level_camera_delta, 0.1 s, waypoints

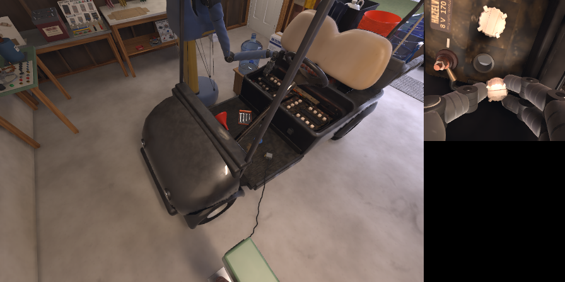R 671 1278 1940, -11 99 12, -75 0 -67, 20, tips 0 -20 176, 15 22 178, -15 22 178. Base. Camera 1822, 0 81 59, 100 0 0

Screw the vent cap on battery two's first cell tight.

R508494499500502500485t500524489i500478491m500479492 B500500501
